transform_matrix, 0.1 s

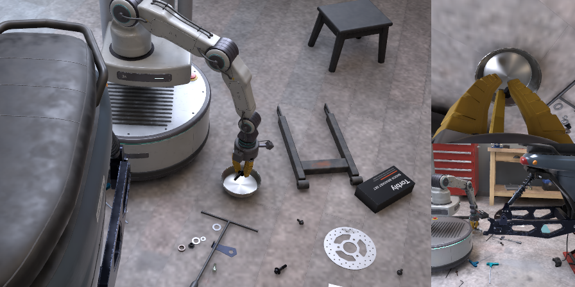R 238 414 70, 1 -1 -100, 90 43 0, 13. Camera 1754 232 1654, -72 3 -69, 0 100 5
matrix: -0.433 0.901 0.007 0.238 0.901 0.433 -0.006 0.414 -0.009 0.004 -1.000 0.070; gripper: 0.013

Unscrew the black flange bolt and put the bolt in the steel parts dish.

matrix: -0.433 0.901 0.009 0.238 0.901 0.433 -0.003 0.414 -0.007 0.007 -1.000 0.046; gripper: 0.004
